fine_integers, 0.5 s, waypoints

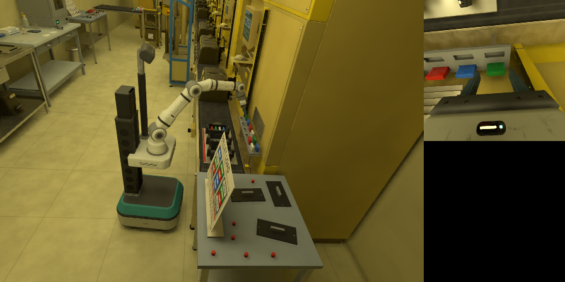R 701 297 159, 36 3 -93, -10 99 -1, 65. Base. Camera 417 -1481 1048, 2 83 -56, 99 4 10
70052,29729,15912,-1420,27708,165,6471,0,0,0

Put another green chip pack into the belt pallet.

72224,30422,16512,-1355,27669,258,6156,63,1,0
